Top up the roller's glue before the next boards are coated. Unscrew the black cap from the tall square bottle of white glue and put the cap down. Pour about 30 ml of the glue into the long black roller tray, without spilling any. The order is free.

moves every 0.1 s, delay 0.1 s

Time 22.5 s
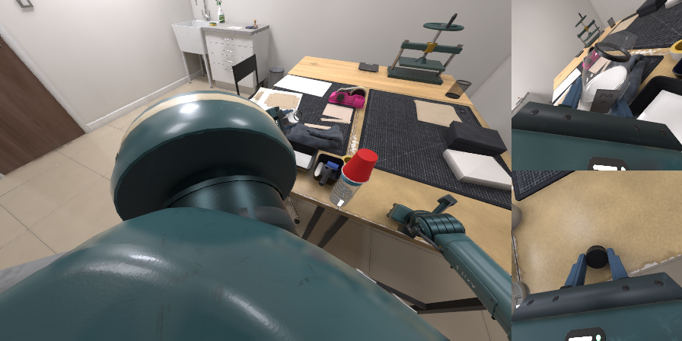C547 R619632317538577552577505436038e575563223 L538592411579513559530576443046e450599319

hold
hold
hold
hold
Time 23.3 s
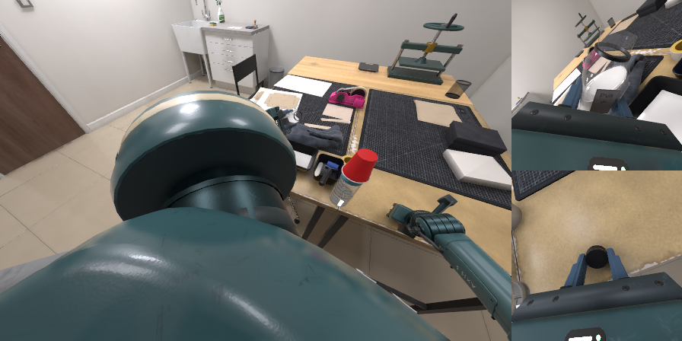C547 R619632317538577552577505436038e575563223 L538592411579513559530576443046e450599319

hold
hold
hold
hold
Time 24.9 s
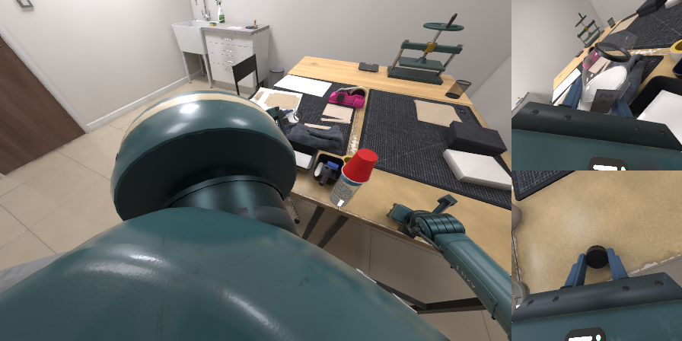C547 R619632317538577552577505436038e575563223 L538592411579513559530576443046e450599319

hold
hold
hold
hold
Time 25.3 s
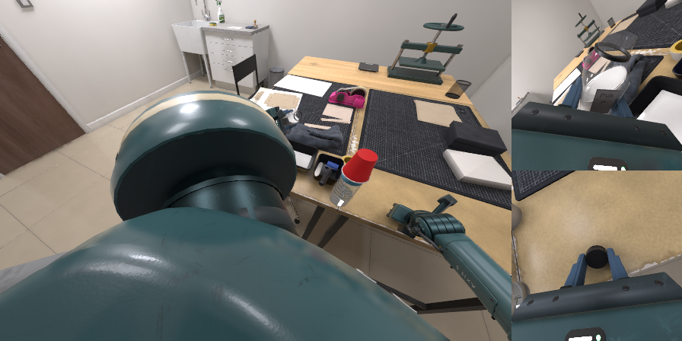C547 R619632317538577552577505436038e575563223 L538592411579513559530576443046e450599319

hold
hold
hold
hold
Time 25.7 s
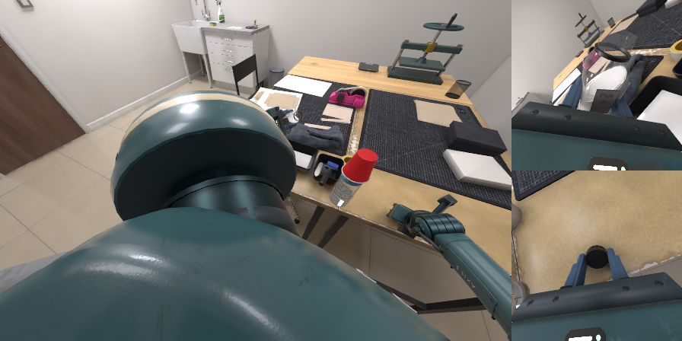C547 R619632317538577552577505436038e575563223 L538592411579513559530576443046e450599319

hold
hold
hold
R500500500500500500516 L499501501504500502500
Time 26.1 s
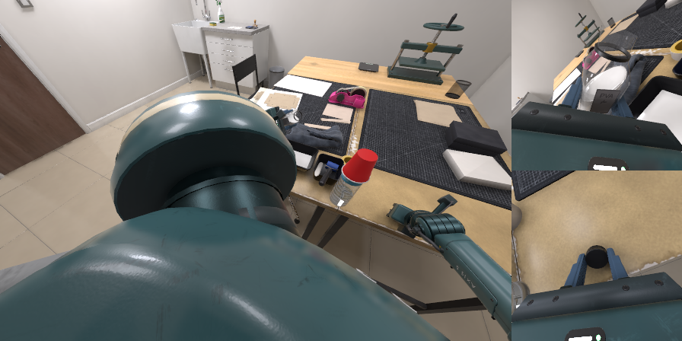C547 R619632317538577552577505436038e575563223 L538592411579513559530576443046e450599319

L498504502508500504500
L497507503511500506500
L497509503512501507500
L498509503513501507500
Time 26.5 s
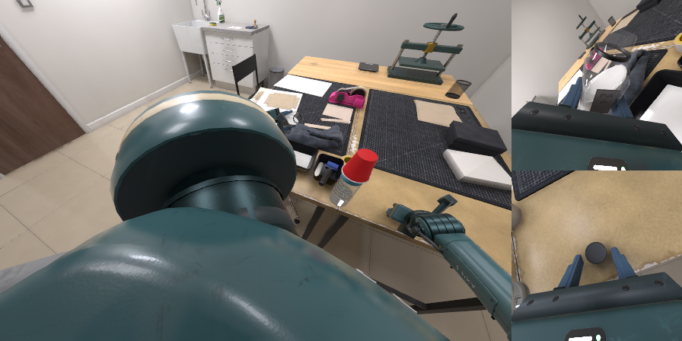C547 R619632317538577552577505436054e575563223 L537593412579511561527583450046e449598319

R500499500 L498510503513500507500
R500492498 L498511502513500508500
R499484496 L499511502513500508500
R499476494 L499508501514500507500
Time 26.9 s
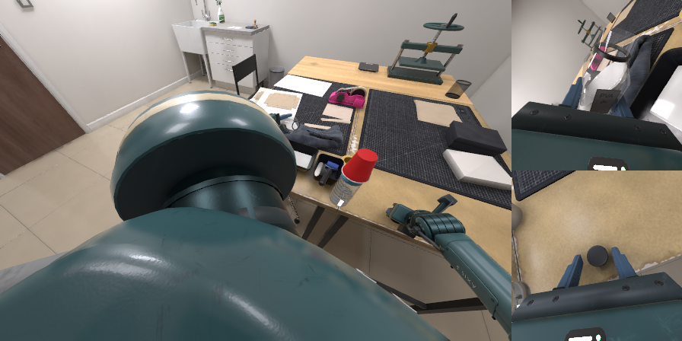C547 R619630317538577551577505436054e577561221 L536599413578508562516593468046e446596320

R498472494 L500505500513500507500
R499467493 L500501500512500507500
R498466493 L500499500511500507500
R499468493 L500499500507501504500
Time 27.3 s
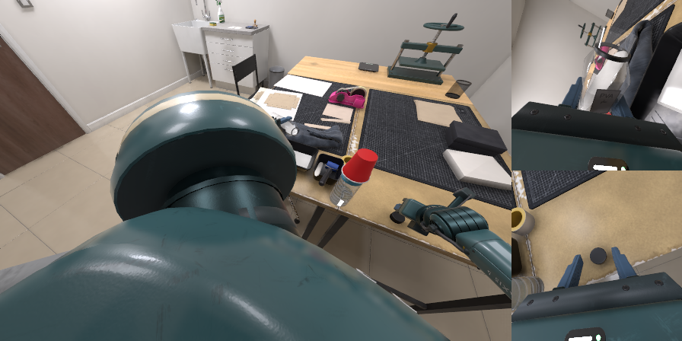C547 R619617314538577552577505436054e584553215 L536600413577503564508599486046e452601315

R499472494
R499476494
R499481496
R500489497
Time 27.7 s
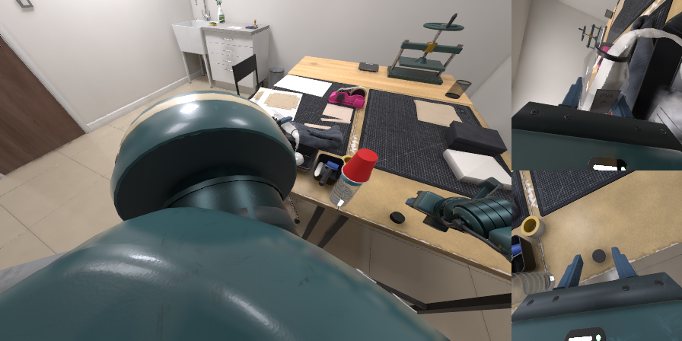C547 R618607312538577552577505436054e586548212 L536600413578502563506599490046e453602315

hold
hold
hold
hold
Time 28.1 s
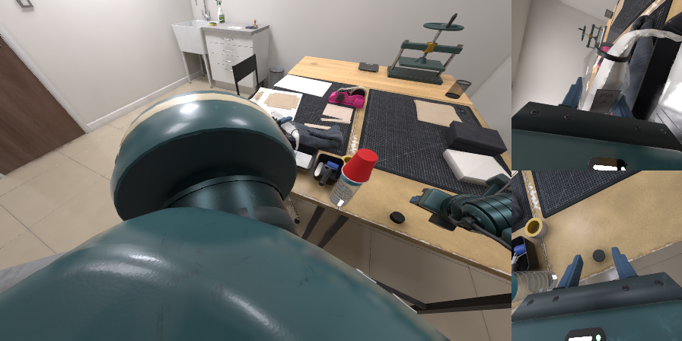C547 R618604311538577552577505436054e587547211 L536600413577502563506599490046e453602315

hold
hold
hold
hold
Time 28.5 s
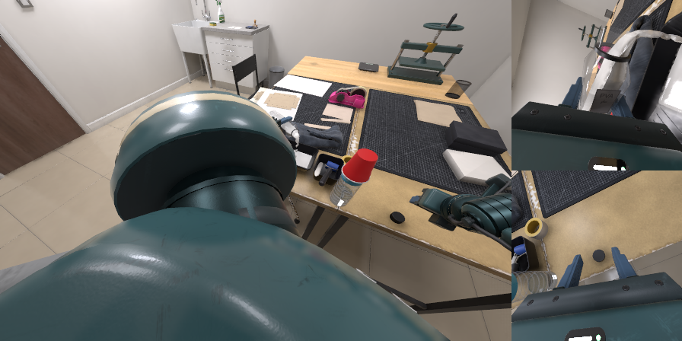C547 R618604311538577552577505436054e587547211 L536600413577502563506599490046e453602315

hold
hold
hold
hold
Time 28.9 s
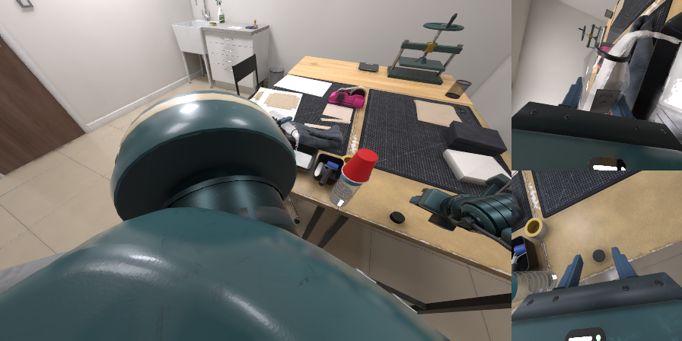C547 R618605311538577552577505436054e587547211 L536600413577502563506599490046e453602315

hold
hold
hold
hold
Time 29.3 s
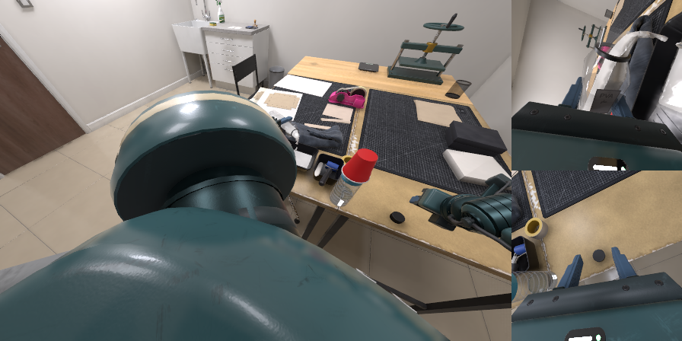C547 R618605311538577552577505436054e587547211 L536600413577502563506599490046e453602315

L500499500500500500500
L500499500495499497500
L500499499489499494500
L500495499485500492500
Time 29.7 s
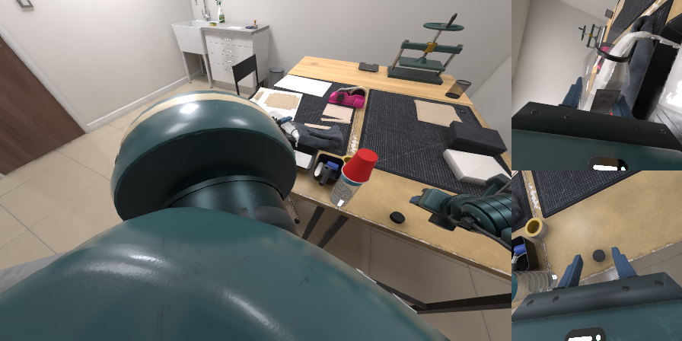C547 R618605311538577552577505436054e587547211 L536600413577503564508598484046e450600317

L500491498484500491500
L501487497485500491500
L502485496485500491500
L503485496485500491500
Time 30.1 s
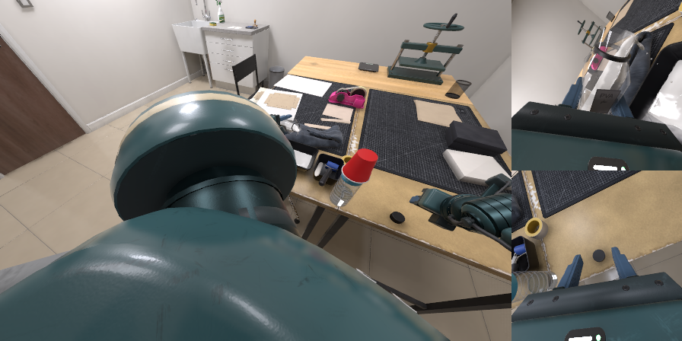C547 R618604311538577552577505436054e587547211 L537598413578508562518592465046e444593322

L503487496485500491500e509509495
L502490496488499493500e508507496
L501493497491499495500
L501496498
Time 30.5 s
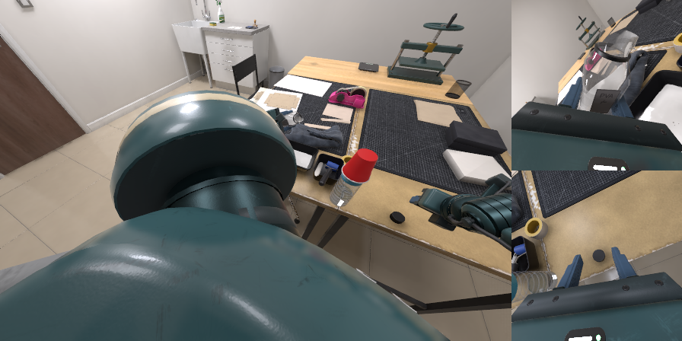C547 R618605311538577552577505436054e587547211 L538592411579512560529579446046e446596320

hold
L500499500500500500500
hold
hold
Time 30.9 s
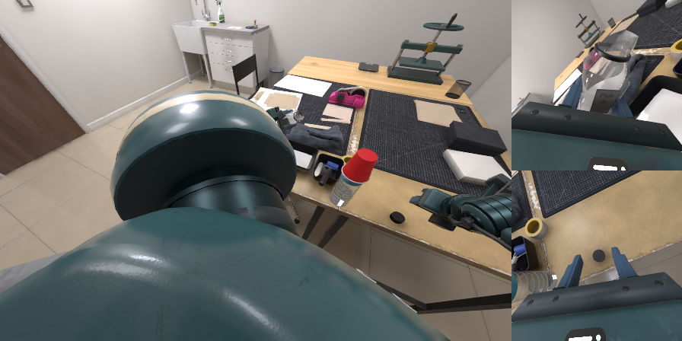C547 R618605311538577552577505436054e587547211 L538592411579513560530577443046e447596320

hold
hold
hold
hold
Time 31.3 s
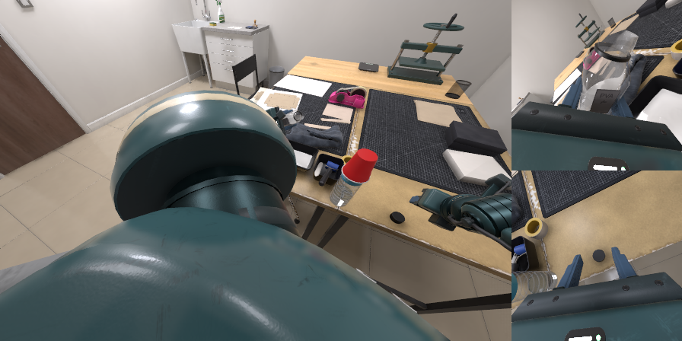C547 R618605311538577552577505436054e587547211 L538592411579513560530577443046e447596320

hold
hold
hold
hold
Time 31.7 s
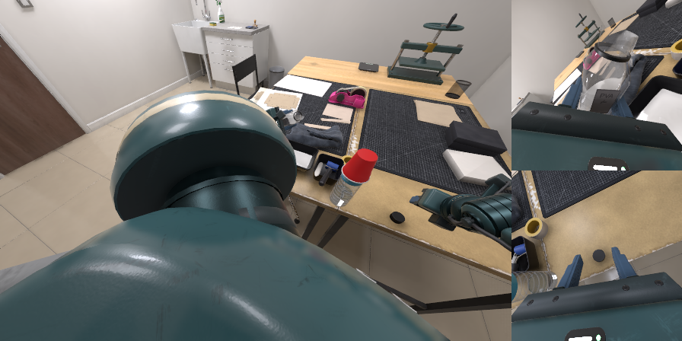C547 R618605311538577552577505436054e587547211 L538592411579513560530577443046e447596320

hold
hold
hold
hold
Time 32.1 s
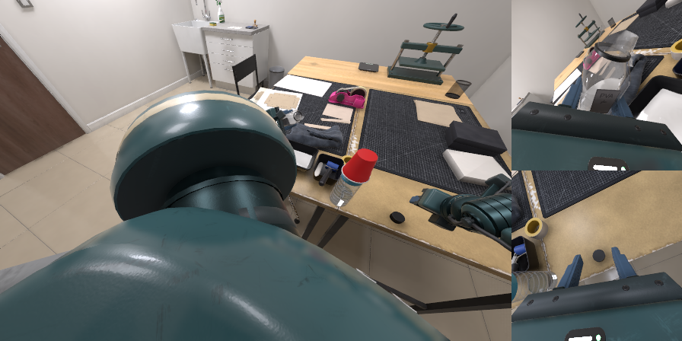C547 R618605311538577552577505436054e587547211 L538592411579513560530577443046e447596320

hold
hold
hold
hold
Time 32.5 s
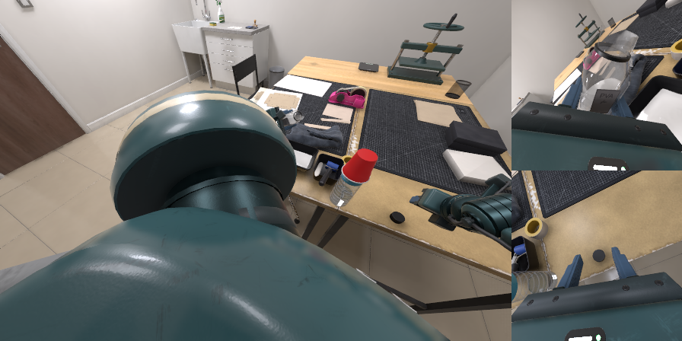C547 R618605311538577552577505436054e587547211 L538592411579513560530577443046e447596320

hold
hold
hold
hold
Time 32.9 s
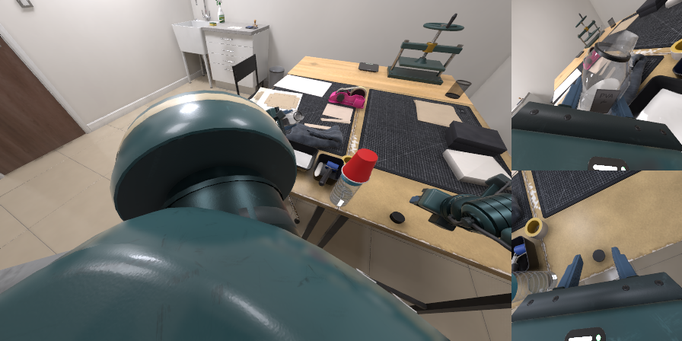C547 R618605311538577552577505436054e587547211 L538592411579513560530577443046e447596320

hold
hold
hold
hold
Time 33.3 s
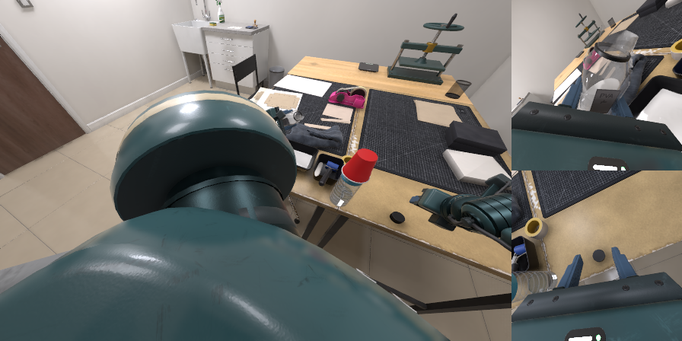C547 R618605311538577552577505436054e587547211 L538592411579513560530577443046e447596320

hold
hold
hold
hold
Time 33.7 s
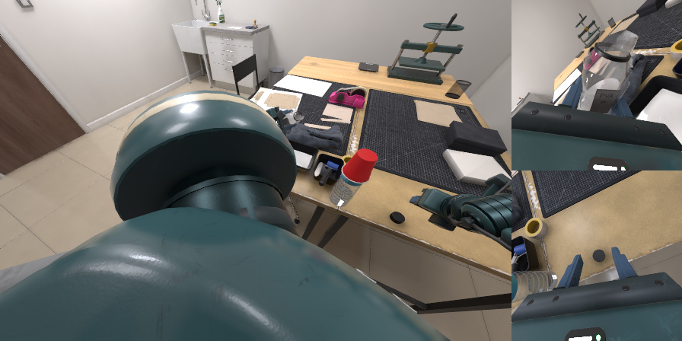C547 R618605311538577552577505436054e587547211 L538592411579513560530577443046e447596320

hold
hold
hold
hold
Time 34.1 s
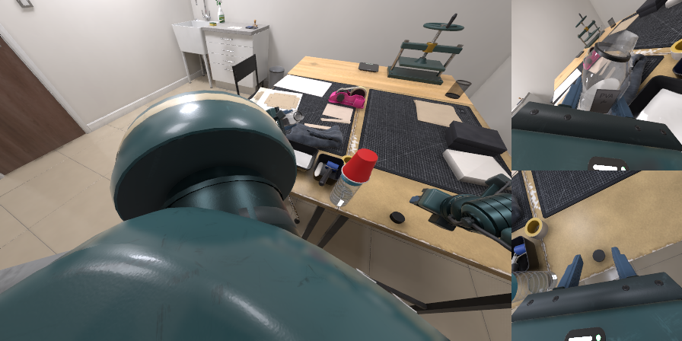C547 R618605311538577552577505436054e587547211 L538592411579513560530577443046e447596320

hold
hold
hold
hold
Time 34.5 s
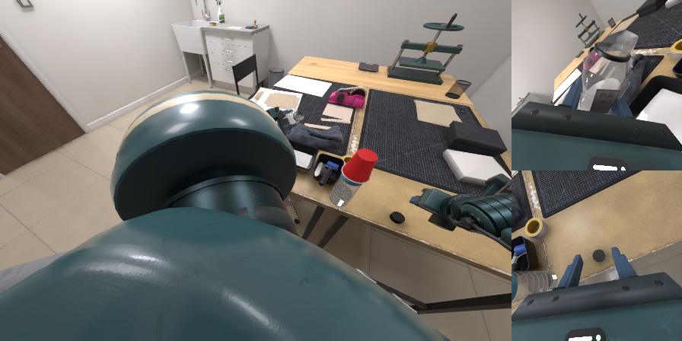C547 R618605311538577552577505436054e587547211 L538592411579513560530577443046e447596320

hold
hold
hold
hold
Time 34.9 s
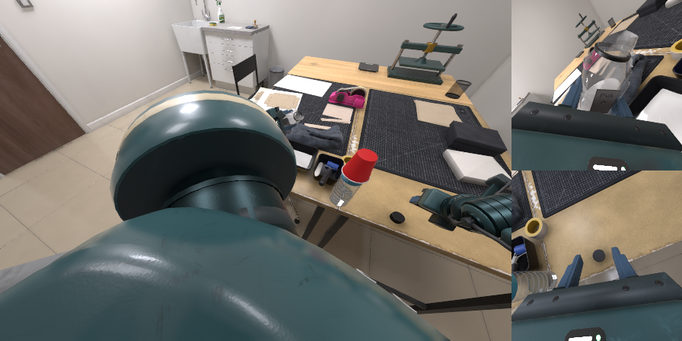C547 R618605311538577552577505436054e587547211 L538592411579513560530577443046e447596320

hold
hold
L503498494497501499500
L506496487494503498500
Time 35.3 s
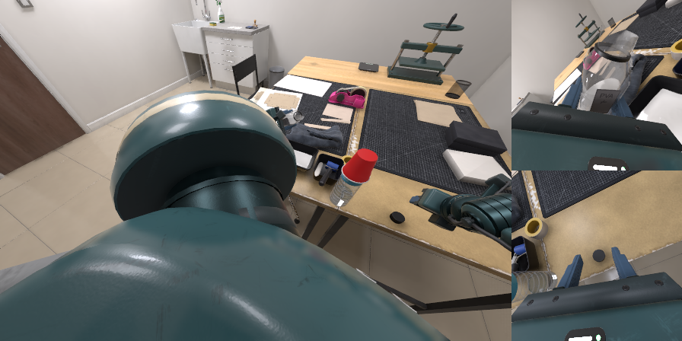C547 R618605311538577552577505436054e587547211 L538592410579513560530576443046e447597320

L509495481491504497500
L510496477489505497500
L511495473487505496500
L511494470486506495500
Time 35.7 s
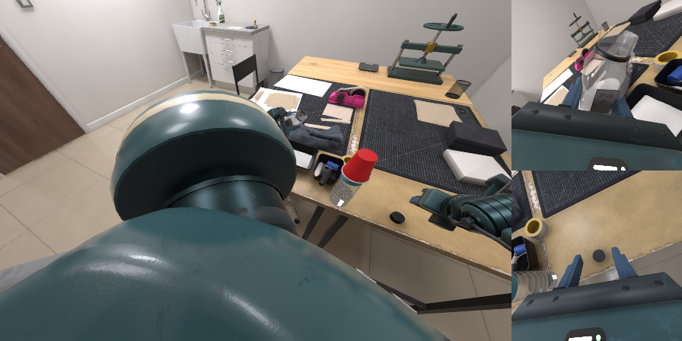C547 R618605311538577552577505436054e587547211 L541591403583517554529568433046e447598318

L510494468485507495500e496500494
L509495467484507495500e494498495
L506495467484507495500e493499494
L504495467484507495500e493500492
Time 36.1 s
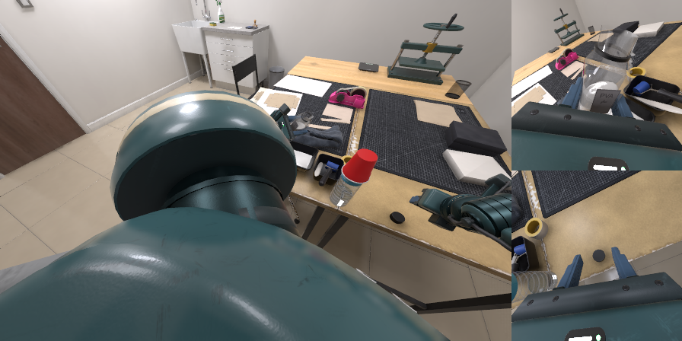C547 R618605311538577552577505436054e587547211 L545589390588522541526549417046e446598315

L500496467484507495500e492499489
L497497466485506494500e490498486
L493499466485506494500e489498483
L490501467484507495500
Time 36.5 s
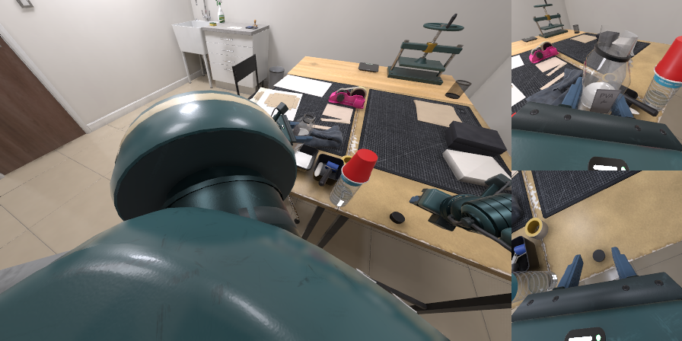C547 R618605311538577552577505436054e587547211 L545587376593523527520526406046e443598311

L489508469485507495500
L491516472487506496500
L494526481491504497500
L497531490
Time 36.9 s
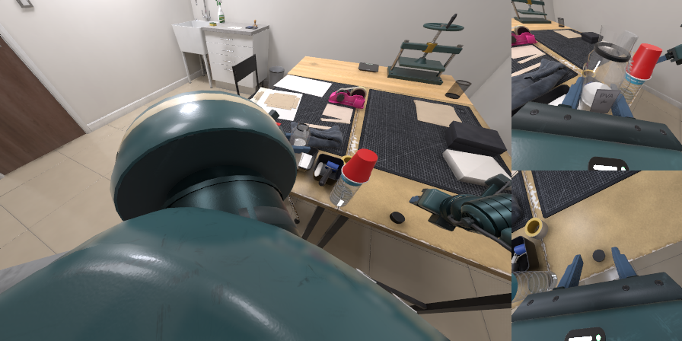C547 R618605311538577552577505436054e587547211 L540592362597521512512503401046e439598300

L499530497
L500525499
L500519499
L500514500
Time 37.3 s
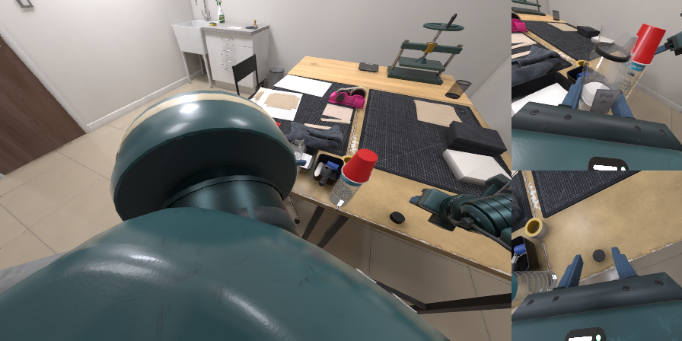C547 R618605311538577552577505436054e587547211 L540604361597520511511501401046e441601295

L500507500
L500502500499500500500
hold
hold
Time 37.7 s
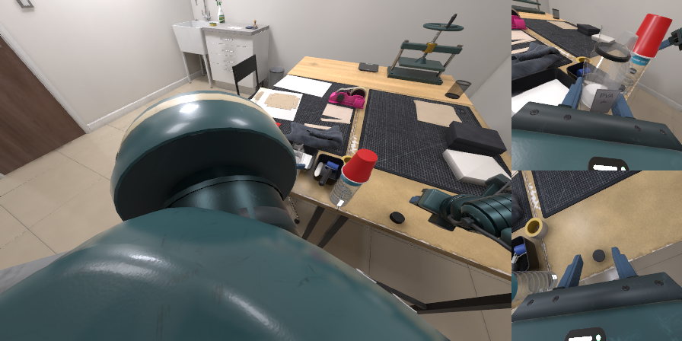C547 R618605311538577552577505436054e587547211 L540606361597520511511501401046e442601295

hold
hold
hold
hold
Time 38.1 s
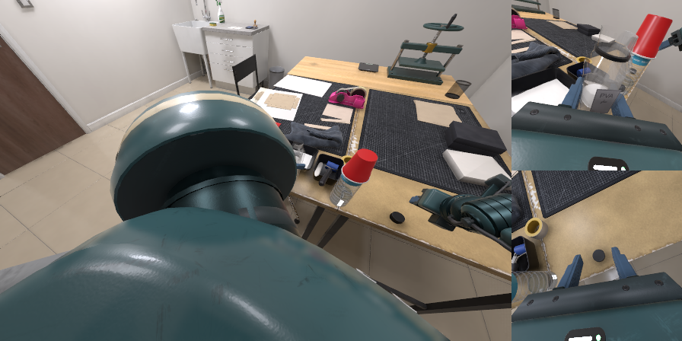C547 R618605311538577552577505436054e587547211 L540606361597520511511501401046e442601295

hold
L500500500500500500500
hold
hold
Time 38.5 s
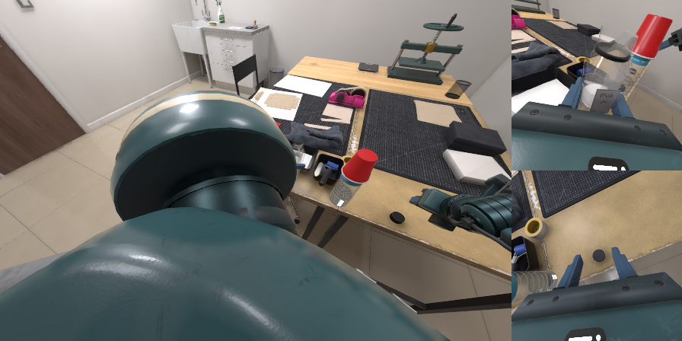C547 R618605311538577552577505436054e587547211 L540606361597520511511501401046e442601295

hold
hold
hold
hold
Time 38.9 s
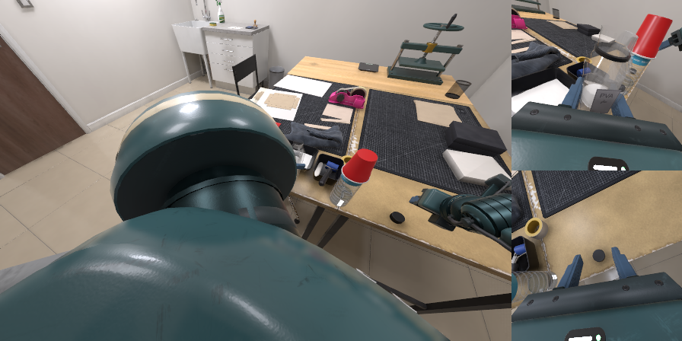C547 R618605311538577552577505436054e587547211 L540606361597520511511501401046e442601295

hold
L500500500500500500526
hold
hold
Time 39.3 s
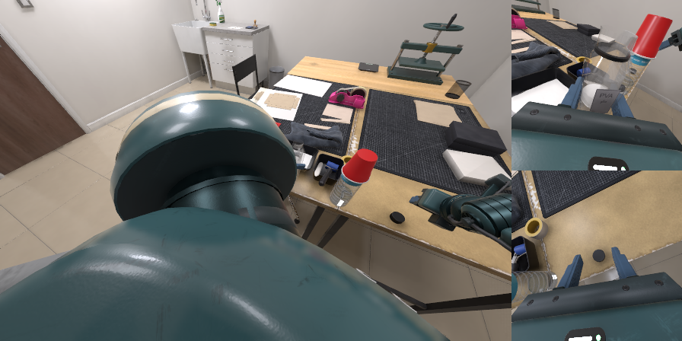C547 R618605311538577552577505436054e587547211 L540606361597520511511501401056e442601295

hold
hold
hold
L499500500500500500516
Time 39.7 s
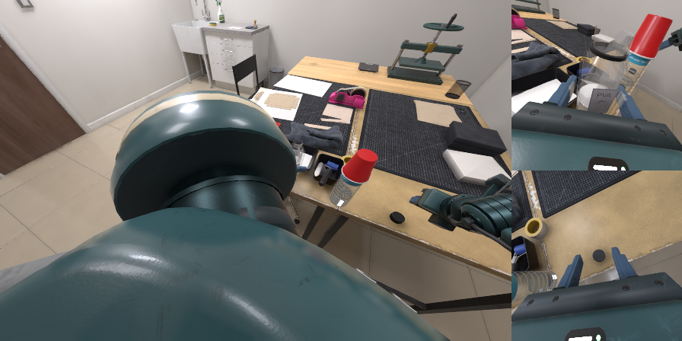C547 R618605311538577552577505436054e587547211 L540606361597520511511501401072e442601295

L491498499
L480495497
L470491495
L465489495
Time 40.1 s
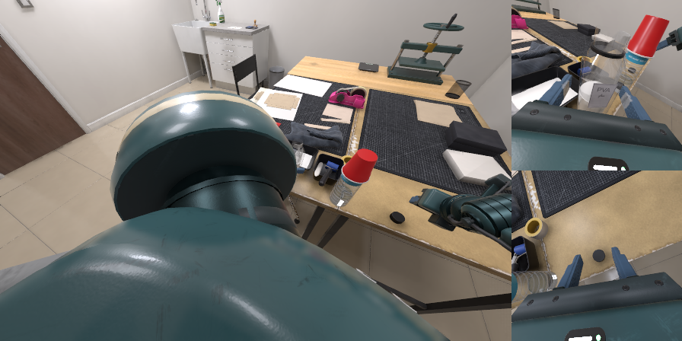C547 R618605311538577552577505436054e587547211 L536605361597520511511501401088e440600293

L465488496499500500500
L467489496
L472491496
L478492497
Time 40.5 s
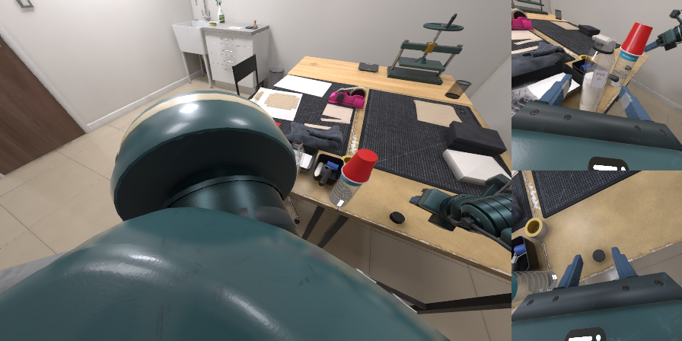C547 R618605311538577552577505436054e587547211 L522600359597521511511500401088e433595287

L487495499
hold
hold
hold
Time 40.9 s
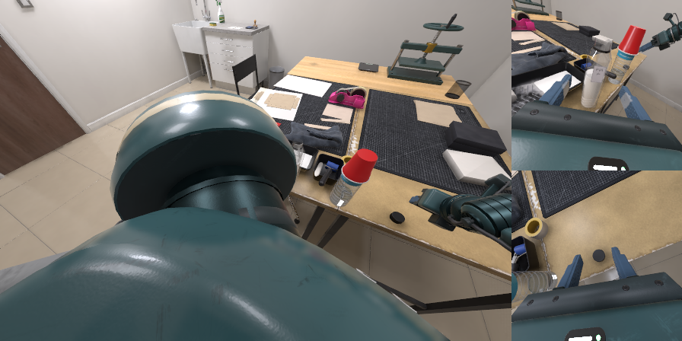C547 R618605311538577552577505436054e587547211 L515598358597520511511500401088e430593284

L500500500
hold
hold
hold
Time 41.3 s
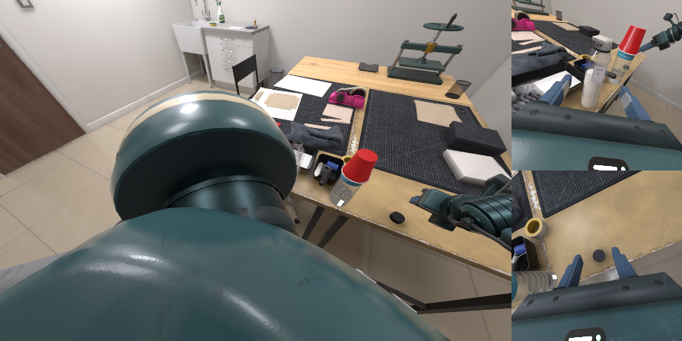C547 R618605311538577552577505436054e587547211 L515598358597520511511500401088e430593284

hold
hold
hold
hold
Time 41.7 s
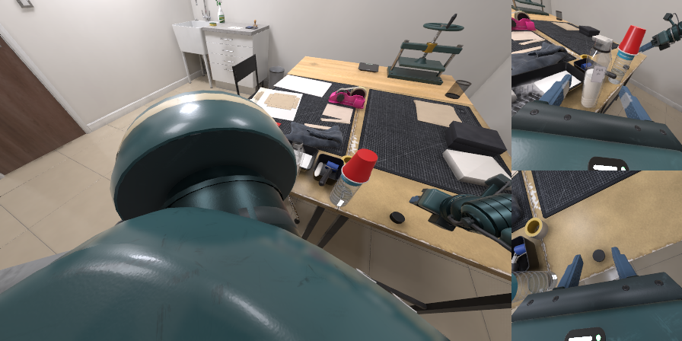C547 R618605311538577552577505436054e587547211 L515598358597520511511500401088e430593284

hold
hold
hold
hold
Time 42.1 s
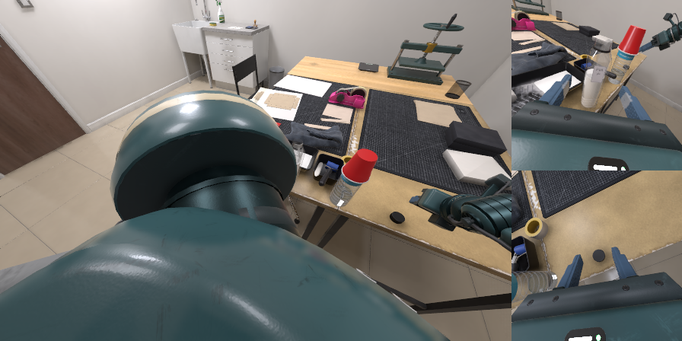C547 R618605311538577552577505436054e587547211 L515598358597520511511500401088e430593284

hold
hold
hold
hold
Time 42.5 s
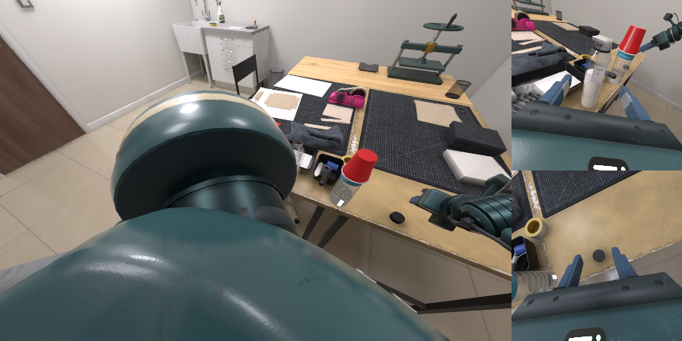C547 R618605311538577552577505436054e587547211 L515598358597520511511500401088e430593284

done
